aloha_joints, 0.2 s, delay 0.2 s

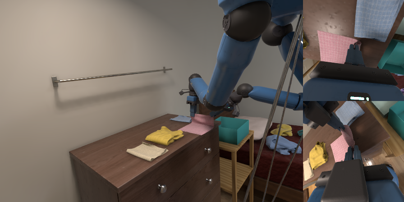R joints -20 -37 143 -16 -59 48, 369 -170 266, 77 2 -64, -28 -89 -36, 7. L joints -44 36 74 -7 -110 -138, 497 -156 253, 9 7 -99, 0 -100 -7, 3. Torso joints 764. Base. Camera -78 763 558, 70 -69 -18, -71 -70 -10
[-0.774, 0.635, 1.296, -0.121, -1.915, -2.410, 0.03, -0.342, -0.651, 2.503, -0.284, -1.024, 0.845, 0.08, 0.764, 0.000, 0.000, 0.000]

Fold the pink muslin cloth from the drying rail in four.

[-0.749, 0.594, 1.383, -0.119, -1.942, -2.438, 0.06, -0.480, -0.627, 2.507, -0.376, -1.077, 0.720, 0.05, 0.764, 0.000, 0.000, 0.000]
